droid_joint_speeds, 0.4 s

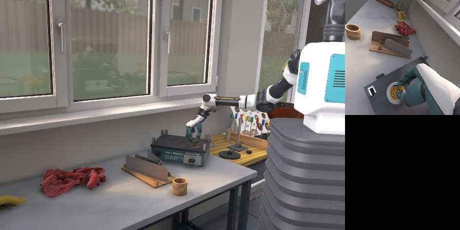R joints 11 51 70 76 -65 -37, 425 -526 893, -10 12 -99, 95 32 -6, 8, tips 14 34 124, 24 56 125, 6 58 125, -10 43 56, -22 42 51. Torso joints 457. Base. Camera 464 1091 1394, 5 -97 -22, -100 -6 4

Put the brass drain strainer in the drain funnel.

[-0.15, 0.07, 0.00, 0.30, 0.23, -0.20, 1.00, 0.000, 0.000, 0.000, 0.000, 0.000, 0.000, 0.000, 0.000, 0.000, 0.000, 0.000, 0.000, 0.000, 0.000, 0.000, 0.000, 0.000, 0.000, 0.000]
